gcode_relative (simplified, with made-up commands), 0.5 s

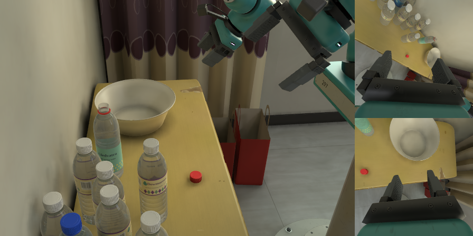R 509 -208 269, 59 -22 -77, 4 -95 30, 58. L 497 230 454, 67 -14 -73, 35 -81 48, 94. Camera 713 745 699, -10 -82 -56, -99 12 0

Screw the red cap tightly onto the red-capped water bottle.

T1 G91 G1 X22.1 Y78.7 Z-86.0 A-2.5 B18.7 C5.6 S58.0
T2 G91 G1 X1.2 Y-9.9 Z-22.9 A2.7 B3.1 C-2.7 S94.0
